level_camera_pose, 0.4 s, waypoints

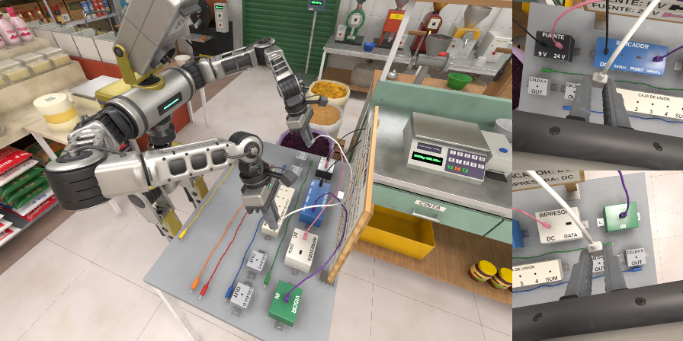R 52 495 341, 34 90 -26, -33 -14 -93, 15. L 196 497 682, 44 89 -7, -43 14 -89, 15. Base. Camera 747, 1 69 73, 100 -1 0
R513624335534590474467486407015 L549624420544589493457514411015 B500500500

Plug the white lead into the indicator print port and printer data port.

R533646341562574474462500408000 L556647394564572474461501408000
